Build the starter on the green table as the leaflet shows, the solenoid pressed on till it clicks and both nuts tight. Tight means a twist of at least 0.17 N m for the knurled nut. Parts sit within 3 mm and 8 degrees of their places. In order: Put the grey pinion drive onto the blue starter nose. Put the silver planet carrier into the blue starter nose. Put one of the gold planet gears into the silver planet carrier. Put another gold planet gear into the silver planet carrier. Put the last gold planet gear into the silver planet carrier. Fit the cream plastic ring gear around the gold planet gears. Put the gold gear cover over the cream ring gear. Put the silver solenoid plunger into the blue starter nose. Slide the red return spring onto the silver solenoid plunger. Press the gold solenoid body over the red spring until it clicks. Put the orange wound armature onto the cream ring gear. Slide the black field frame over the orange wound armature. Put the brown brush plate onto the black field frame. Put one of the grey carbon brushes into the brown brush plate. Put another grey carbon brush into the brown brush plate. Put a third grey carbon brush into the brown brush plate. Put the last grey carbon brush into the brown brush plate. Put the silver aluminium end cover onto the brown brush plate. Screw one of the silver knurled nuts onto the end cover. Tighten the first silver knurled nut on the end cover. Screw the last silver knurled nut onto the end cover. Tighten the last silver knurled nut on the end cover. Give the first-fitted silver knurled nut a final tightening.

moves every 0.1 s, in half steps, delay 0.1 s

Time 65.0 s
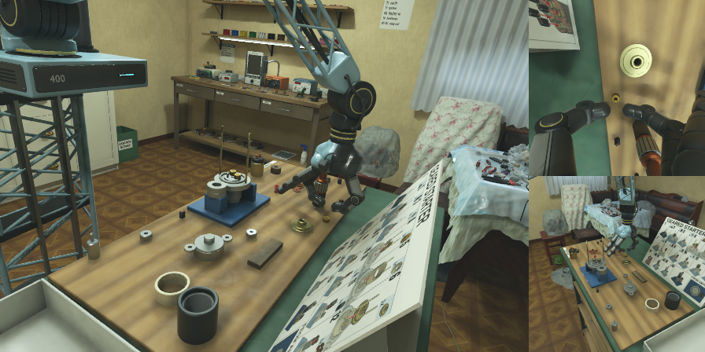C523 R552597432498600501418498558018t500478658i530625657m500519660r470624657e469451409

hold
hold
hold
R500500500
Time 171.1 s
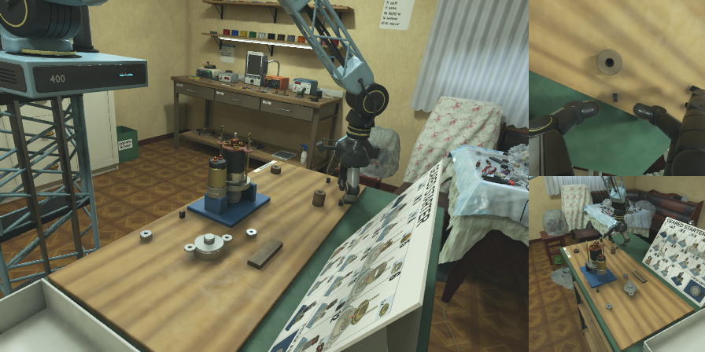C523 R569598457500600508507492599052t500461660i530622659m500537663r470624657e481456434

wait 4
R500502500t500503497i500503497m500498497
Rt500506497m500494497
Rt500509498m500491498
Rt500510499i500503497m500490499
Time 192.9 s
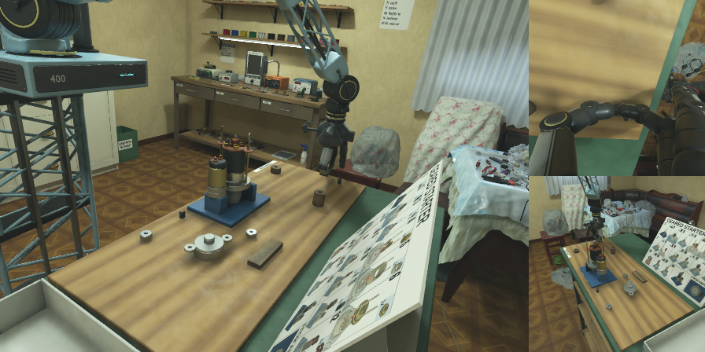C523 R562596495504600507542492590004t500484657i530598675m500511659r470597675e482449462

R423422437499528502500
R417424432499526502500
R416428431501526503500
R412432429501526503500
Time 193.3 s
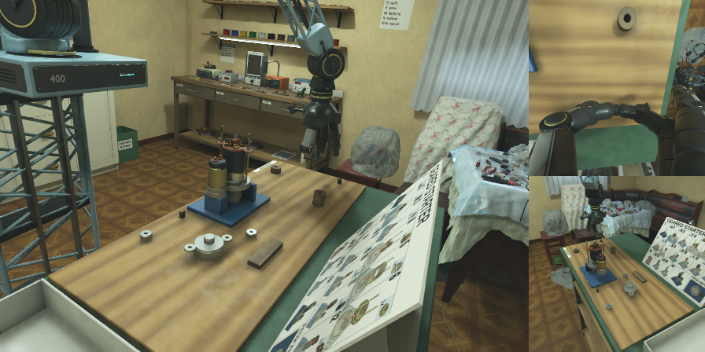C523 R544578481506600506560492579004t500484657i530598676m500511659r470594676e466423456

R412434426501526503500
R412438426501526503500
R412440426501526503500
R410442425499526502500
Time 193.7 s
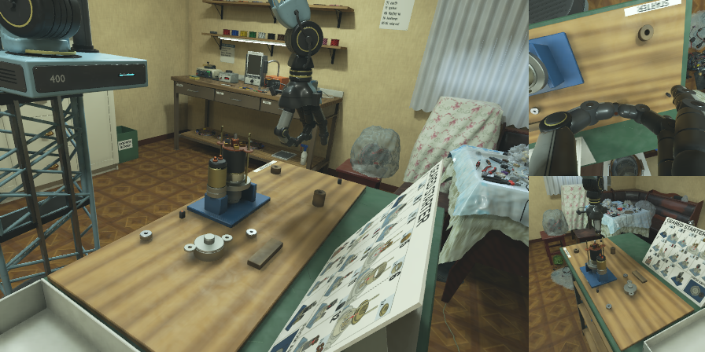C523 R528567468507600506573491568004t500484657i530598676m500511659r470594676e455409451

R408444424499526502500
R407448425501528503500
R408454424501528503500
R408460421500530504500
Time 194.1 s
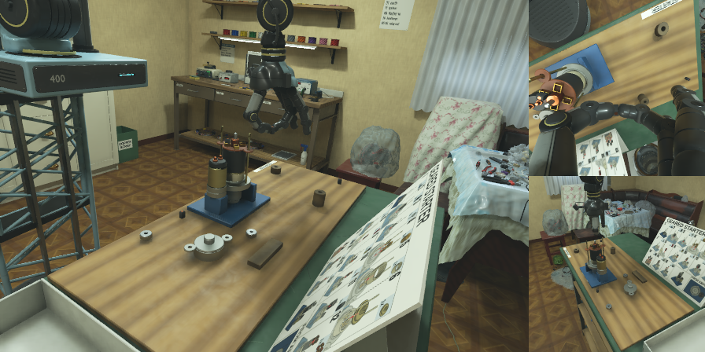C523 R510556453508600505584491553004t500484657i530598676m500511659r470594676e437396447

R417472429500528504500
R432486443501526503500
R454502460499520502500
R474510477499514502500
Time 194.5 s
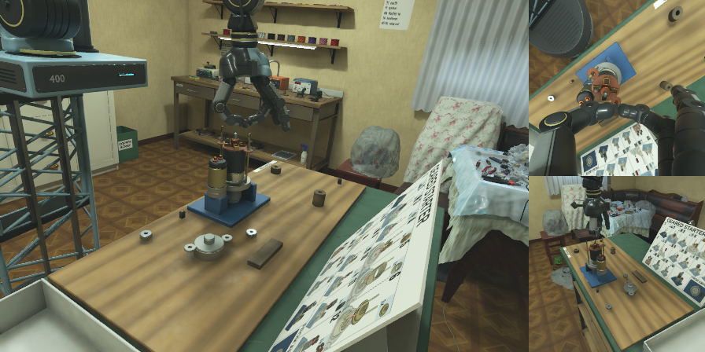C523 R493551439508600503593491535004t500484657i530598676m500511659r470594676e422387444

R487512490499508502500
R495512497499506502500
hold
R500502500
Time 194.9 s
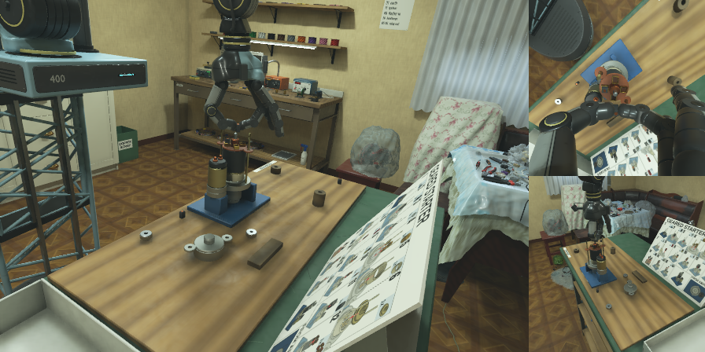C523 R491553437507600502595492530004t500484657i530598676m500511659r470594676e422387444

hold
hold
hold
hold
hold
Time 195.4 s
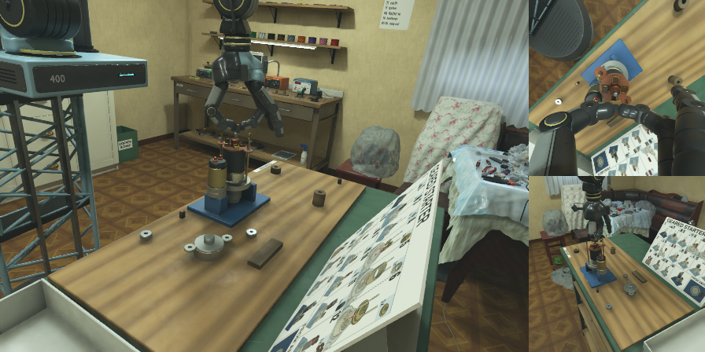C523 R491553437507600502595493530004t500484657i530598676m500511659r470594676e423388444

hold
R501514498
R499528497
R499532497
R498528499
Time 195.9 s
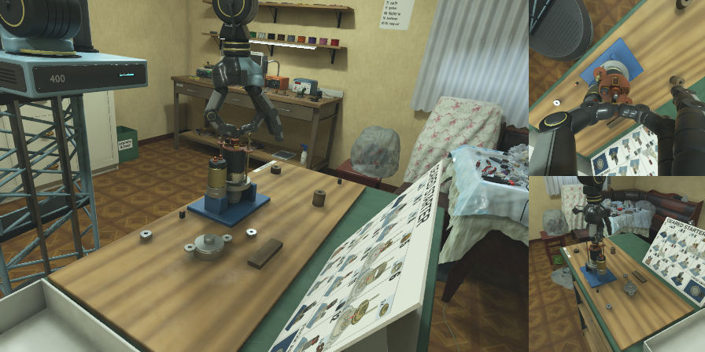C523 R491557437507600502595493530004t500484657i530598676m500511659r470594676e425389443

R500518500t500507497m500491496
R500512500
hold
hold
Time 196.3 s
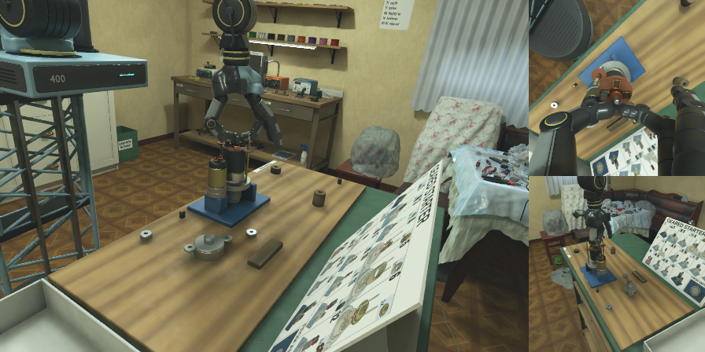C523 R491561437507600502595493530004t500485657i530598676m500512659r470594676e429391442

R500500500
hold
hold
hold
R498506499
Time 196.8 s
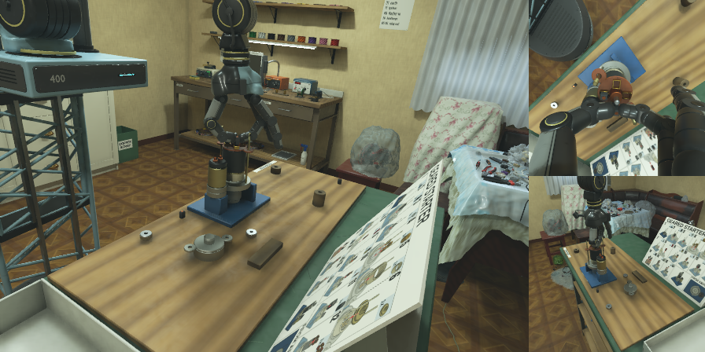C523 R491561437507600502595493530004t500485657i530598676m500512659r470594676e429391442

R499512497
R499514497
R501508498
hold
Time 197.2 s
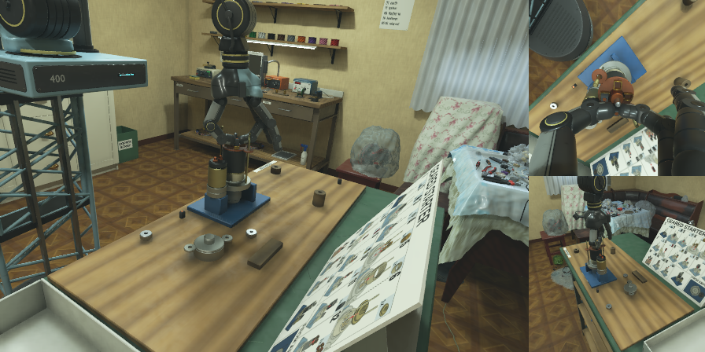C523 R491562437507600502595492530004t500485657i530598676m500512659r470594676e430392442

R501506498
hold
hold
Rt500503499m500495498
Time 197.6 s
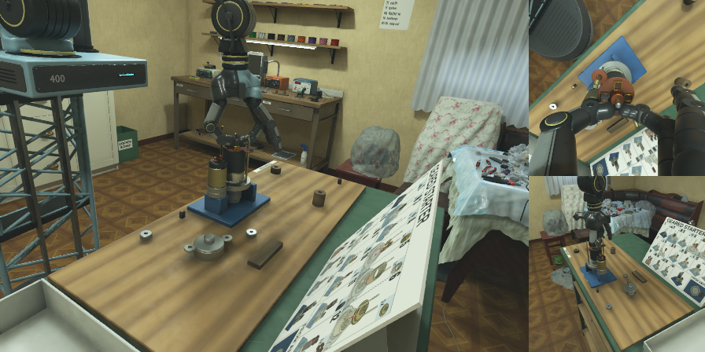C523 R491563437507600502595492530004t500485657i530598676m500512659r470594676e430392442

Rt500500501m500499500
Rt500499500m500501500
hold
Rt500498500m500500499
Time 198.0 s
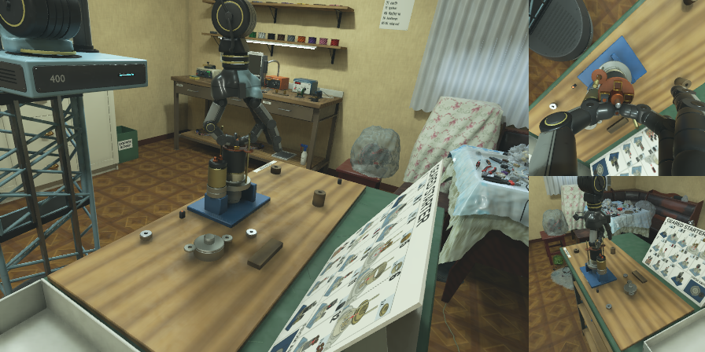C523 R491563437507600502595493530006t500484657i530598676m500514660r470594676e430392442

Rt500498500i500502499m500501499r500502499
Rt500494501i500505497m500505500r500506498
Rt500493501i500514491m500506500r500518491
Rt500492502i500519487m500506501r500520489
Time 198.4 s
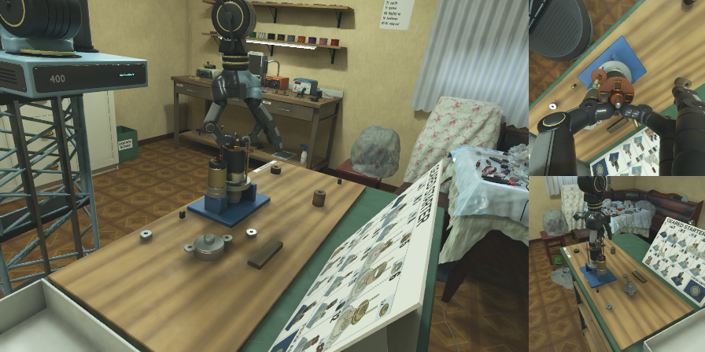C523 R491563437507600502595493530011t500482656i530601674m500516659r470598674e430392442

Rt500496502i500516489m500505501r500518488
Rt500500501i500513491r500514490
Ri500508494r500510492
Rt500502500i500505495
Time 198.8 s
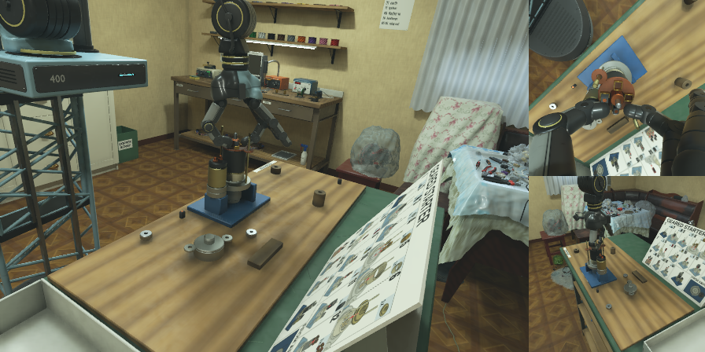C523 R491563437507600502595492530020t500477658i530621660m500521660r470620661e431392442

hold
R500488500500502500500i500502498
R500466500500504500500m500500501r500501499
R514448511500518500500m500499500
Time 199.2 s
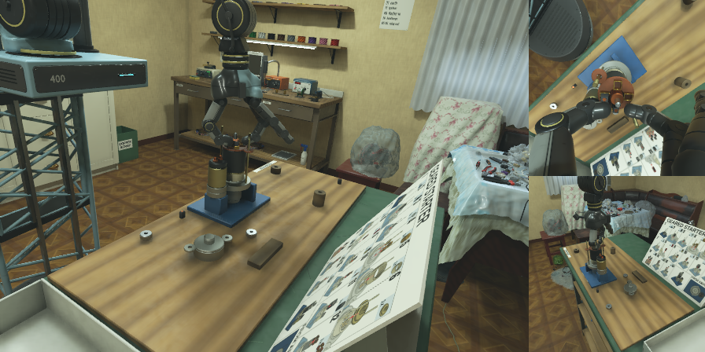C523 R491561437507600502595493529020t500479658i530624657m500522660r470624658e430392442

R539442528501538498500
R560452543502554501500m500498500
R573478553502556501500m500498500
R579502559500554500500
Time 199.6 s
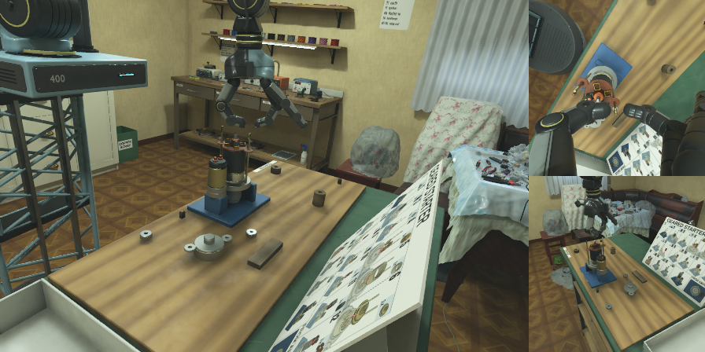C523 R500551443508600500600492501018t500479658i530625656m500520661r470625657e426388450

R587520564500554500500
R597528572500556500500
R602538575500558500500
R603546576499556497500
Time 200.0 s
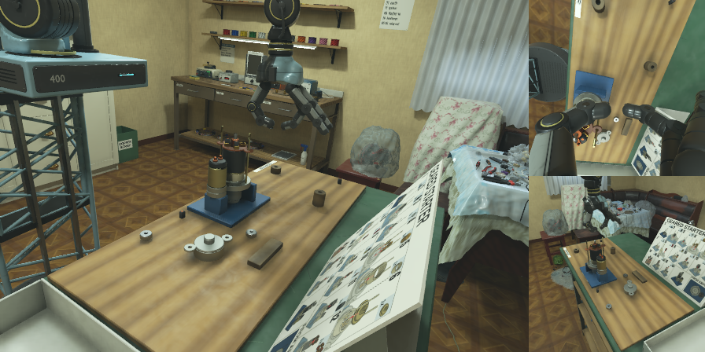C523 R518555456506600497592493462017t500479658i530625657m500519660r470625657e438395463

R603552574499556497500
R599554571499554497500e573582588
R599558571499554497500
R597562572499554497500
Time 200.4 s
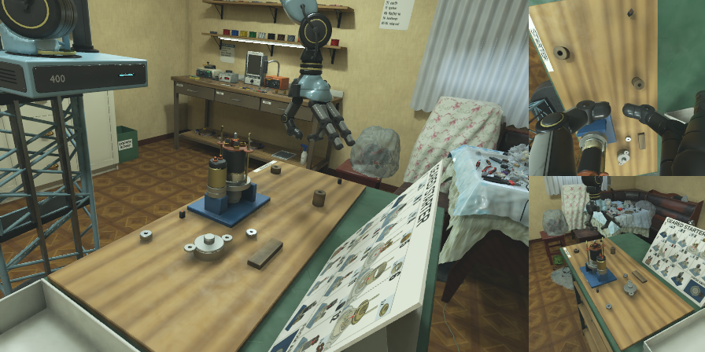C523 R539566471504600495570493429017t500479658i530625657m500519660r470625657e455410480

R594564568499554497500
R592566565499552497500
R588568563499552497500
R583570559501550498500
